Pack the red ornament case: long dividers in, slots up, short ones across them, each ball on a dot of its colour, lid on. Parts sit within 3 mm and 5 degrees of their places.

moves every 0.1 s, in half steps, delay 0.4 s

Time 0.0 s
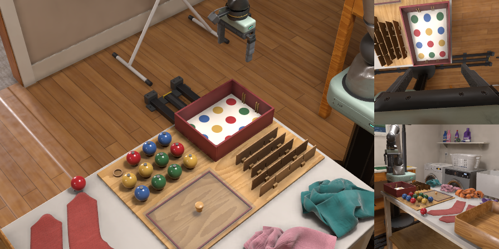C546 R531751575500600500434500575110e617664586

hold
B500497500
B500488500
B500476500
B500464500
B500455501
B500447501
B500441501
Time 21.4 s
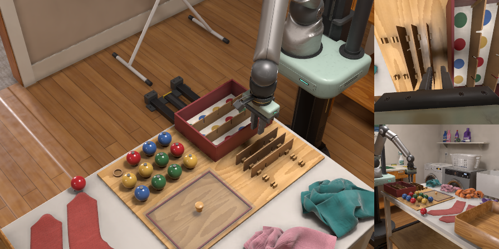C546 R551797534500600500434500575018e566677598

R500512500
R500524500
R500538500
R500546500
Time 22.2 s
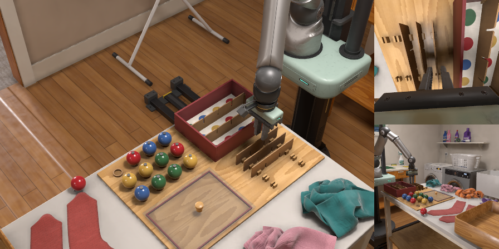C546 R552804533500600500434500575018e564680594

hold
hold
R500498500500500500482
hold
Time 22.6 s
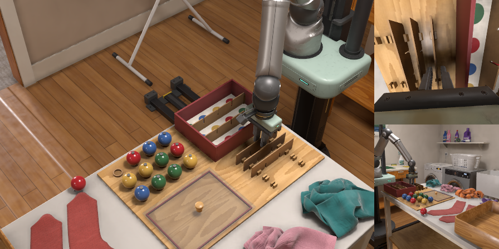C546 R552809533500600500434500575018e563682592

R500500500
hold
hold
hold
R500492500
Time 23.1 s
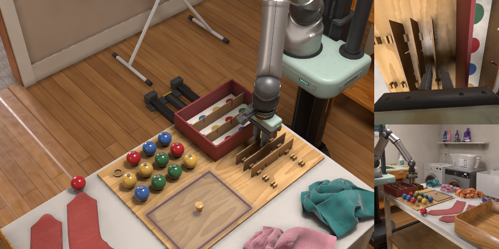C546 R552809533500600500434500575018e563682592

R500476500
R500452500
R500426500
R498418506500494500500
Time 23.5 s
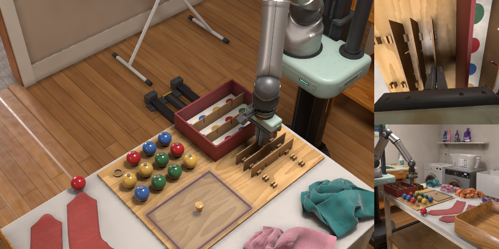C546 R552809533500600500434500575002e563682592

R493428515500482500500
R490452524503472499500
R488478530503466499500
R486492531503464499500
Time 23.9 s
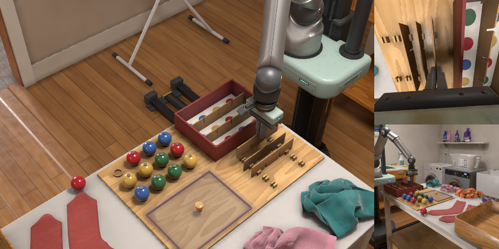C546 R552796533500600500433500574002e567675600

R486498531503464499500
R486500531501464498500
R486498531500462500500
R485498533502462501500
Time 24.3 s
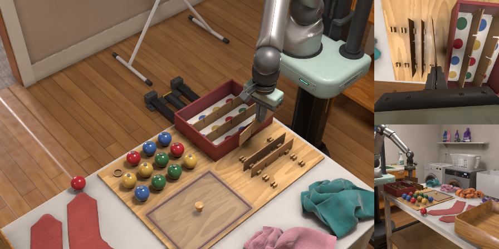C546 R550787539500600501418500558002e567672608

R486498531502464501500
R486500531503464499500
R486500531503464499500
R486498531502464501500
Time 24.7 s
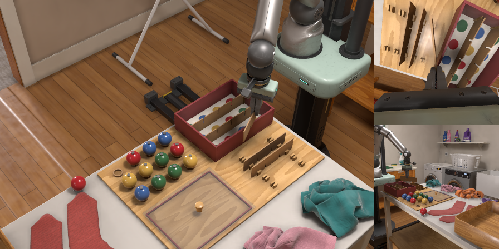C546 R547787546501600502405500532002e566670613

R485498533502464501500
R485498533500464500500
R486498531500464500500
R486498531502462501500
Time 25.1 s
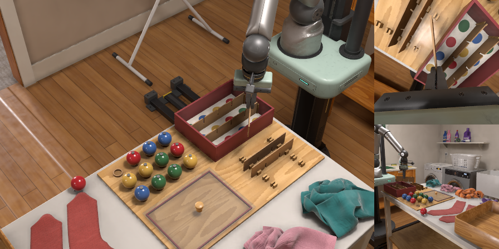C546 R544787553500600503400500504002e566669617

R486500531502462501500e495496522
R485500533502464501500
R485498533502464501500
R488500530502464501500
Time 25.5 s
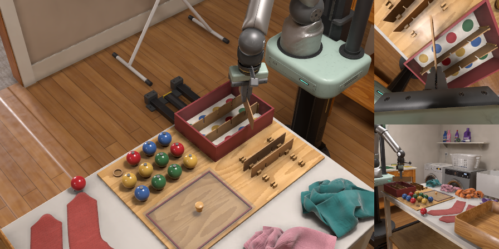C546 R540786561499600504404500472002e566668622

R486502529502466501500
R488508523500472500500
R493514515500482500500
R496514507500490500500
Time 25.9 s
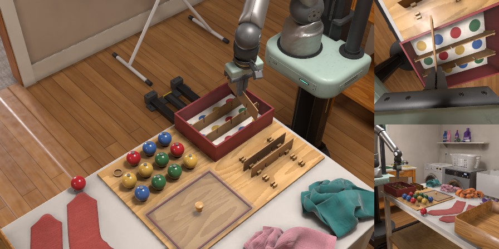C546 R537786567497600504414500449002e566667626

R499508504
hold
hold
hold
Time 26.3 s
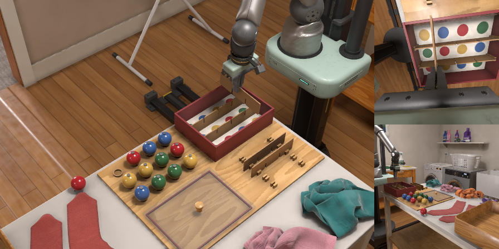C546 R535788572497600504425500434002e565667628

R501508498
R501518496
R501516496
R501510496498500499500
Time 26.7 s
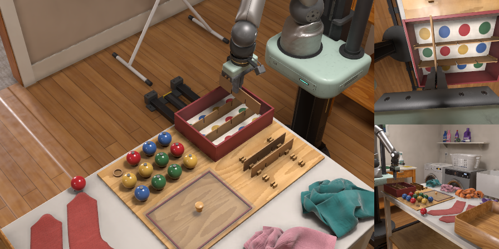C546 R535789572496600504425500434002e565667628

R500514500495500496500
R499522502494500494500
R499532502495500496500
R499538502
